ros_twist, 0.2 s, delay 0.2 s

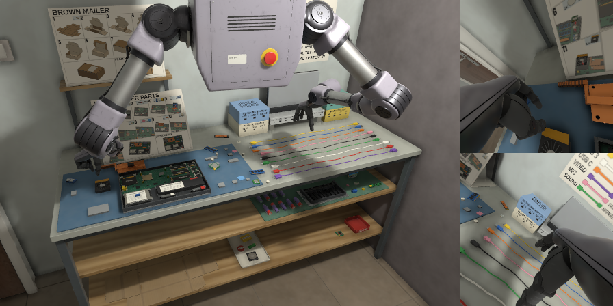R 320 -370 173, 0 0 -100, 97 25 0, 96, tips 15 -12 123, 26 105 124, 5 106 125, -16 106 122, -40 102 103. L 277 556 60, -1 -2 -100, -66 -75 2, 11, tips 15 -29 124, 22 -65 125, 5 -44 74, -11 -40 66, -27 -37 60. Base. Camera -918 222 814, 84 -17 -52, -20 -98 0

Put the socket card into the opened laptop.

right_twist: {linear: {x: 0.000, y: 0.000, z: 0.000}, angular: {x: 0.00, y: 0.00, z: 0.00}}
right_gripper: {position: 0.096}
right_thumb: {thumb_x: 0.000, thumb_y: 0.000, thumb_z: 0.000}
right_index: {index_x: 0.000, index_y: 0.000, index_z: 0.000}
right_middle: {middle_x: 0.000, middle_y: 0.000, middle_z: 0.000}
right_ring: {ring_x: 0.000, ring_y: 0.000, ring_z: 0.000}
right_little: {little_x: 0.000, little_y: 0.000, little_z: 0.000}
left_twist: {linear: {x: 0.001, y: 0.164, z: 0.001}, angular: {x: 0.03, y: 0.00, z: 0.69}}
left_gripper: {position: 0.010}
left_thumb: {thumb_x: 0.000, thumb_y: 0.000, thumb_z: 0.000}
left_index: {index_x: 0.000, index_y: 0.000, index_z: 0.000}
left_middle: {middle_x: 0.000, middle_y: 0.000, middle_z: 0.000}
left_ring: {ring_x: 0.000, ring_y: 0.000, ring_z: 0.000}
left_little: {little_x: 0.000, little_y: 0.000, little_z: 0.000}
cmd_vel: {linear: {x: 0.000, y: 0.000}, angular: {z: 0.00}}
